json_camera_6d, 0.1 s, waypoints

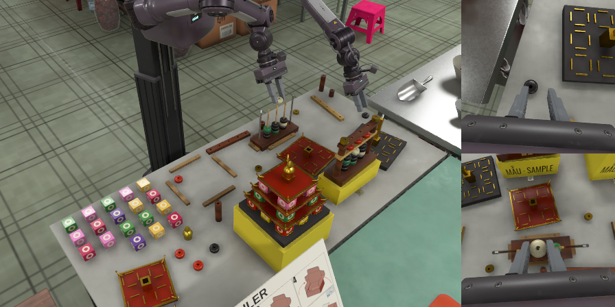R 169 -196 1422, 32 90 30, -77 43 -47, 27. L 522 -186 1598, 37 86 34, -65 51 -56, 31. Base. Camera 1812, 0 -74 -67
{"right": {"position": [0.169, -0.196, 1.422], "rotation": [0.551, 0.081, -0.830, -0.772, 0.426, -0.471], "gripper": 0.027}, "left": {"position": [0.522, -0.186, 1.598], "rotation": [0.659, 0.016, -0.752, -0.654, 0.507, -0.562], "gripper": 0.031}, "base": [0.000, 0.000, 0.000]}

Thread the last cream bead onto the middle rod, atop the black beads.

{"right": {"position": [0.169, -0.196, 1.422], "rotation": [0.552, 0.081, -0.830, -0.770, 0.433, -0.470], "gripper": 0.000}, "left": {"position": [0.545, -0.183, 1.601], "rotation": [0.660, 0.011, -0.751, -0.650, 0.509, -0.564], "gripper": 0.031}, "base": [0.000, 0.000, 0.000]}
